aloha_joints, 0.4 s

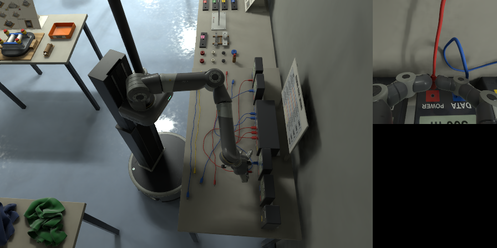R joints -39 92 -66 97 -35 -80 21, 697 -13 53, 36 21 -91, -38 92 6, 4, tips 0 -17 158, 30 124 158, 0 11 160, -30 118 163. Torso joints 912. Base. Camera 731 -588 1507, -30 42 -86, 89 45 -8
[-0.689, 1.608, -1.143, 1.698, -0.609, -1.402, 0.371, 0.03, 0.000, -0.017, 0.158, 0.030, 0.124, 0.158, 0.000, 0.011, 0.160, -0.030, 0.118, 0.163, 0.912, 0.000, 0.000, 0.000]

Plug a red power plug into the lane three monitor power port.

[-0.673, 1.612, -1.152, 1.612, -0.652, -1.364, 0.426, 0.00, 0.000, -0.008, 0.153, 0.030, 0.127, 0.154, 0.000, -0.003, 0.152, -0.030, 0.121, 0.160, 0.912, 0.000, 0.000, 0.000]
